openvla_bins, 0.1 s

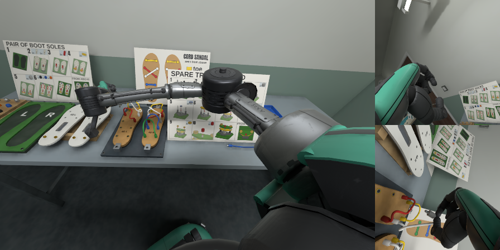R -279 -108 531, 32 -12 94, -89 -37 26, 0, tips 17 37 107, 19 52 109, 7 45 63, -10 43 56, -22 42 51. L -406 -225 11, -42 0 91, 28 95 13, 15, tips 17 -25 107, 17 -68 108, 7 -43 75, -10 -40 66, -21 -39 60. Base. Head -30 38. Camera 457, 6 -72 -70

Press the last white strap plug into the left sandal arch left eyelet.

124 132 134 134 131 124 1 128 127 129 128 129 129 128 128 128 128 128 128 128 128 128 128 128 128 128 128 128 41 128 128 128 128 128 128 128 128 128 128 128 128 128 128 128 128 128 128 128 128
